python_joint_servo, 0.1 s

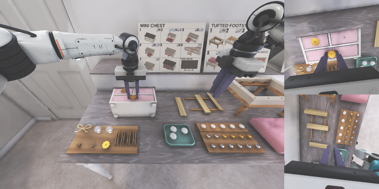R joints 103 56 -83 93 -82 107 -50, 471 -320 213, 1 0 -100, -100 0 -1, 17. L joints 107 12 -106 72 -71 84 58, 527 50 138, 0 0 -100, 3 -100 0, 33. Torso joints 292. Base. Head 0 42. Camera 154 0 488, 74 0 -67, 0 -100 0
right.servo_j([1.793, 0.973, -1.448, 1.630, -1.426, 1.863, -0.880])
right.gripper.move(0.017)
left.servo_j([1.867, 0.214, -1.848, 1.257, -1.231, 1.467, 1.010])
left.gripper.move(0.033)
torso.move(0.292)
base.move(0.000, 0.000, 0.000)
head.move(0.002, 0.734)

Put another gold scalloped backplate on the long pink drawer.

right.servo_j([1.793, 0.972, -1.448, 1.629, -1.427, 1.863, -0.880])
left.servo_j([1.863, 0.214, -1.850, 1.258, -1.234, 1.462, 1.011])
left.gripper.move(0.000)
